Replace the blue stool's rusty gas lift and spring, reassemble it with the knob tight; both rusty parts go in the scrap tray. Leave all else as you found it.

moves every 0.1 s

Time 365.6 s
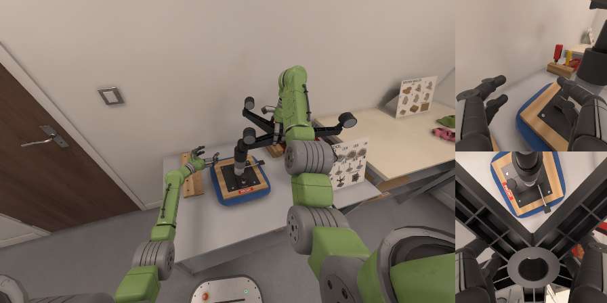C546 R553615388500600500508500600117t517436645i518570644m482545646r482460646e551575314 L470655397551520584585500448083t519550647i518451647m482451646r482549647e445633266

R442496501500488499500i495424492m497428458r497568462 L444490526500489500500
R441496500500487499500i495424492m497428458r497568462 L443488524500490500500
R441497498500487499500t502563492i495424492m497429458r497568462 L444488521500490500500
R442497497501487499500i495424492m497428458r497568462e472498502 L447487517500491500500
R446497496501487499500i495424492m497428458r497568462e474495502 L458488512500492501500
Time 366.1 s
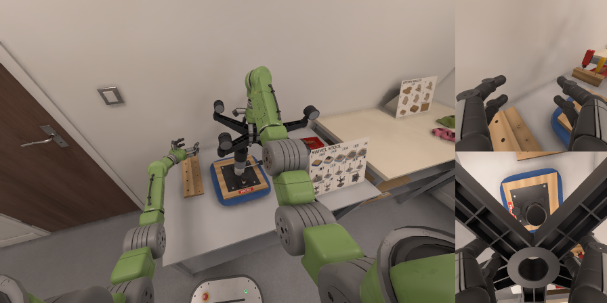C546 R525615389500600499487501599117t517436645i518570644m482545646r482460646e536575315 L443650409538520590592499462083t519550647i518451647m482451646r482549647e437628276

R451497496500488499500i495424492m497429458r497568462 L470489507500494501500
R463498496500491499500i495424492m497429458r497568462 L484493503
R477501496501495500500i495424492m497428458r497568462 L495497500
R490500497501497500500i495424492m497428458r497568462
R498497497501499499500i495424492m497429458r497568462
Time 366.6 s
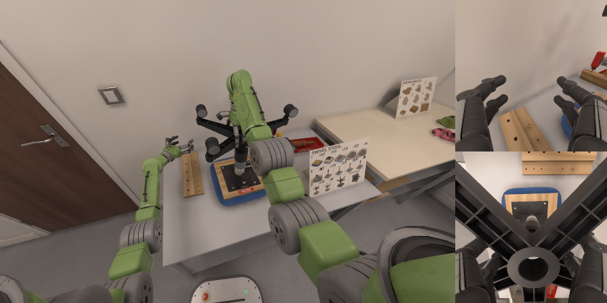C546 R508618388499600498472501596117t517436645i518570644m482545646r482460646e527576316 L435648411533521592594500466083t519550647i518451647m482451646r482549647e435626279

Ri495424492m497429458r497568462
Ri495424492m497429458r497568462
R501494497502500499500i495424492m497429458r497568462
Ri495424492m497429458r497568462 L500498498
Ri495424492m497429458r497568462
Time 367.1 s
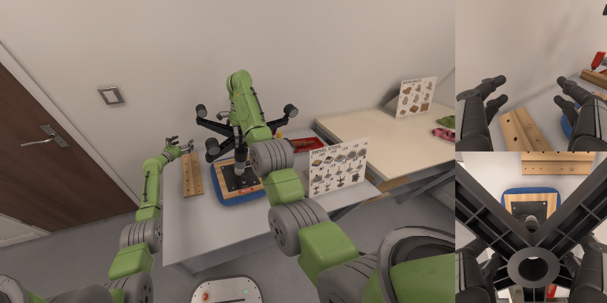C546 R508618388499600500472500596117t517436645i518570644m482545646r482460646e527576315 L435648412533521592594500467083t519550647i518451647m482451646r482549647e435626279

Ri495424492m497429458r497568462 L502497498
Ri495424492m497429458r497568462
Ri495424492m497429458r497568462
Ri495424492m497429458r497568462
Ri495424492m497429458r497568462
R501496497i495424492m497429458r497568462
R503501496502500500500i495424492m497429458r497568462
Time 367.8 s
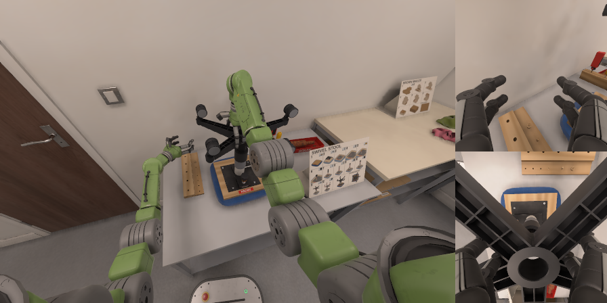C546 R508618388499600500472500596117t517436645i518570644m482545646r482460646e527577315 L435647412533521592594500467083t519550647i518451647m482451646r482549647e435626279

R505506495502500501500i495424492m497429458r497568462
R504510495i495424492m497429458r497568462
R502510497i495424492m497429458r497568462
Ri495424492m497429458r497568462
Ri495424492m497429458r497568462
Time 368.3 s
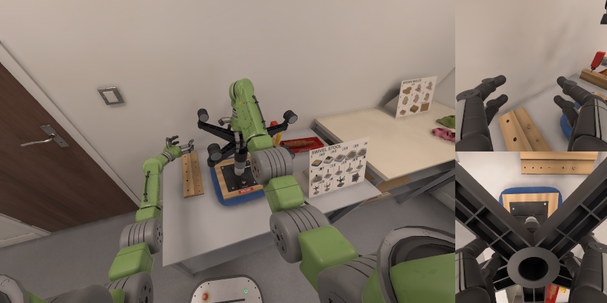C546 R509624387496600501472499596117t517436645i518570644m482545646r482460646e529583314 L435647411533521592594500467083t519550647i518451647m482451646r482549647e435626279

Ri495424492m497429458r497568462
R501494497i495424492m497429458r497568462
R501498497i495424492m497429458r497568462
R501506497i495424492m497429458r497568462
R501513497i495424492m497429458r497568462
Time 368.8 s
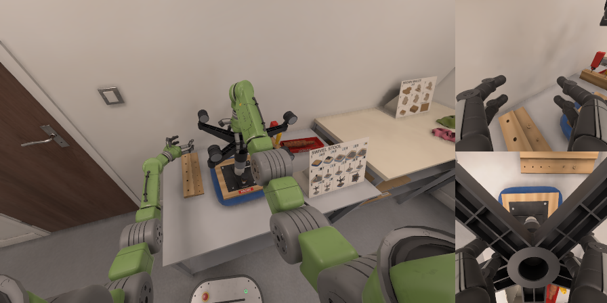C546 R509627388497600501472498596117t517436645i518570644m482545646r482460646e529585314 L435647412533521592594500467083t519550647i518451647m482451646r482549647e435626279

R500516497i495424492m497429458r497568462
R500513498i495424492m497429458r497568462
R500508498i495424492m497429458r497568462
R501504497i495424492m497429458r497568462
Ri495424492m497429458r497568462
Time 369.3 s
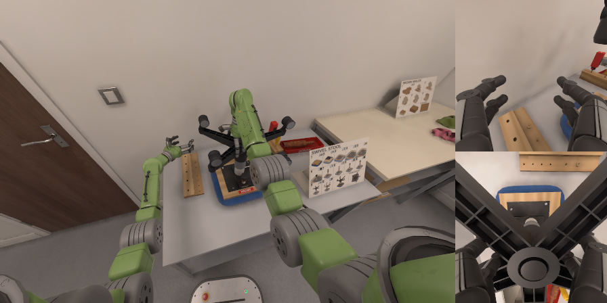C546 R509633388497600501472498596117t517436645i518570644m482545646r482460646e529590314 L435647412533521592594500467083t519550647i518451647m482451646r482549647e435626279

Ri495424492m497429458r497568462
Ri495424492m497429458r497568462
Ri495424492m497429458r497568462
R501504499500501500500t502542500i497448502m497446480r497551482
Rt501510502i499488504m499486499r499513499
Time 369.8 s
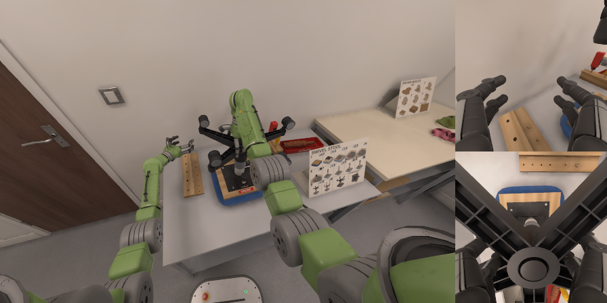C546 R509633388496600501473498596118t517436645i518571644m482546646r482460646e529591315 L435647412533521592594500467083t519550647i518451647m482451646r482549647e435626280

Rt500499500i500500501m500501501r500500501
Rt500499500i500500501m500501500r500499500
Rt500499500i500499501m500501500r500499500
Rt500499500i500499501m500501500r500499500
Rt501498500i500501502m500509500r500492500
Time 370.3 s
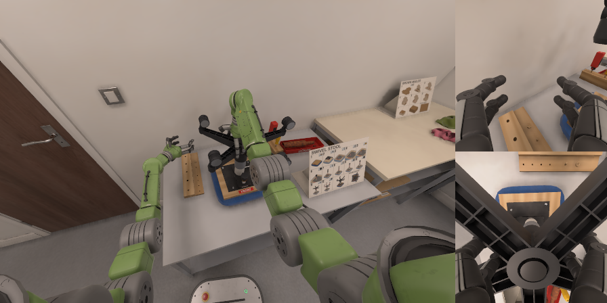C546 R509634388496600501473498596126t516431644i518577643m482549646r482456646e529591315 L435647412533521592594500467083t519550647i518451647m482451646r482549647e435626280

Rt502495501i500506500m500522500r500478500
Rt502491501i500510496m500530498r500464498
Rt502489497i500514491m500525495r500466494
R500500497500499500500t502491495i500516489m500513496r500482495
Ri500508494m500503498r500496498
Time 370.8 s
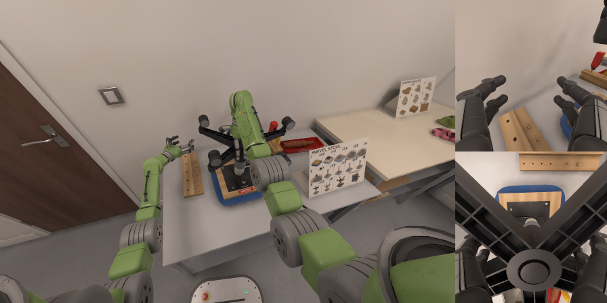C546 R509635388496600501472498596126t519417641i518595634m482582643r482417642e529591314 L435647412533521592594500467083t519550647i518451647m482451646r482549647e435626280

R501499498t500499499i500499499r500501500
Rt499502502i500494503
R501496499i500494504
R501488499i500495504
R501478498i500495504e499481503 Le500500502
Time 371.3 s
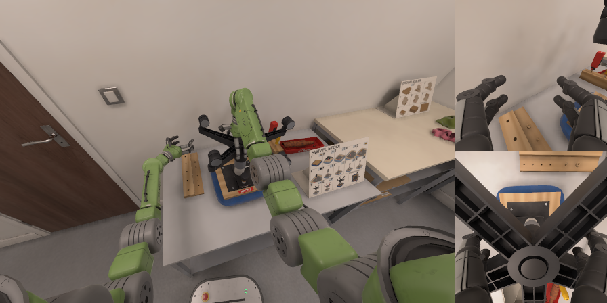C546 R509632388496600501472498596126t519418642i518589638m482581643r482419643e529590314 L435647412533521592594500467083t519550647i518451647m482451646r482549647e435626279

R501471498i500495503
R500467498i500495503
R500466498i500495503
R501466496502500501500i500496503
R503468493508500502500e503494489
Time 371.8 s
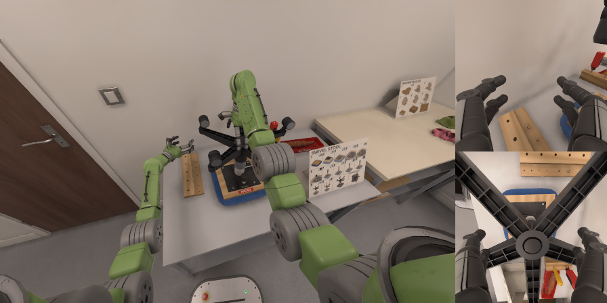C546 R509617388496600502472496596126t519419643i518583642m482581643r482419642e529579314 L435648412533521592594500467083t519550647i518451647m482451646r482549647e435627280

R504472489513500503500e506507477
R504477486516500504500e507518473 Le500498502
R504480484518500504500
R504483484518500505500
R504485485518500505500
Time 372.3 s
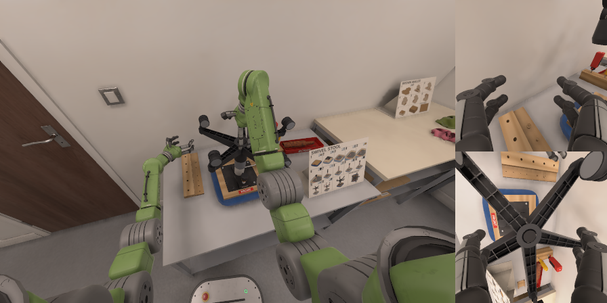C546 R510605382489594532474466590126t519419643i518581643m482581643r482419642e532589300 L435647412533521592594500466083t519550647i518451647m482451646r482549647e435626280

R504487486519500505500
R504488486519500505500
R504488485520500505500
R504487484521500505500
R504488483521500505500
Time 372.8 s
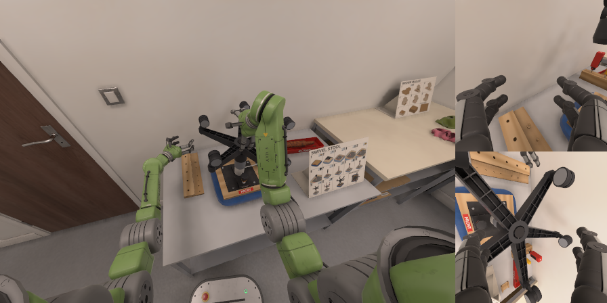C546 R512597375480572566479431569126t519419643i518581643m482581643r482419642e536609287 L435648412533521592594500466083t519550647i518451647m482451646r482549647e435626280

R504490484520500505500
R504492487516500504500
R503494491511500503500
hold
hold
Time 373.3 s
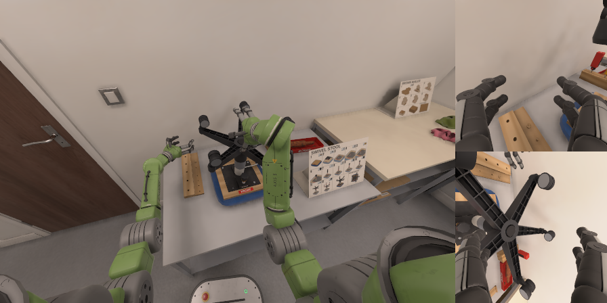C546 R513594371477556580483417553126t519419643i518581643m482581643r482419642e538621277 L435648412533521592594500467083t519550647i518451647m482451646r482549647e435626280

R500499499500500500500
hold
hold
hold
hold
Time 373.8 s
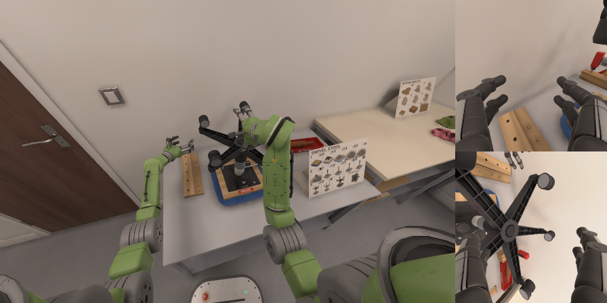C546 R513594371477556579483417553126t519419643i518581643m482581643r482419642e538621277 L435648412533521592594500467083t519550647i518451647m482451646r482549647e435626280

hold
hold
hold
hold
hold
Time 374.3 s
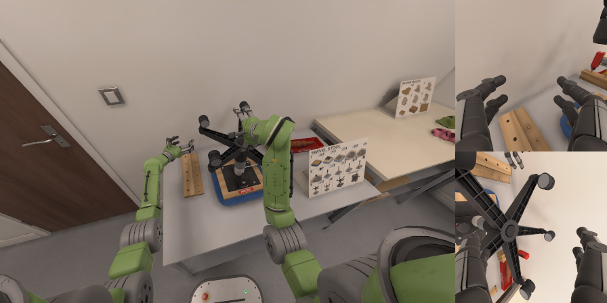C546 R513594371477556579483417553126t519419643i518581643m482581643r482419642e538621277 L435648412533521592594500467083t519550647i518451647m482451646r482549647e435626280

done
